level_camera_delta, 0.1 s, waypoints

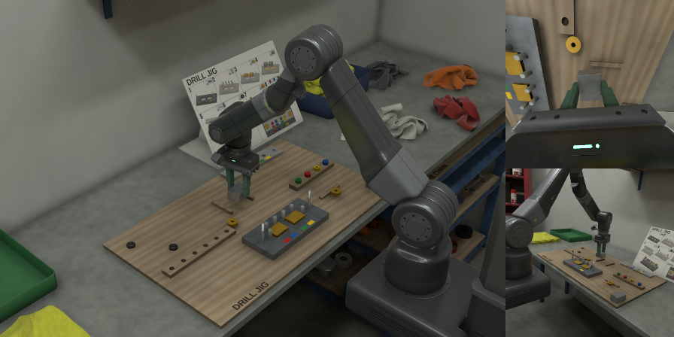R -41 1078 1536, 0 100 0, -84 0 54, 40. Base. Camera 1163, 0 55 84, 100 0 0

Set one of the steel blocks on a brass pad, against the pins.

R550480443500509500490 B500500500
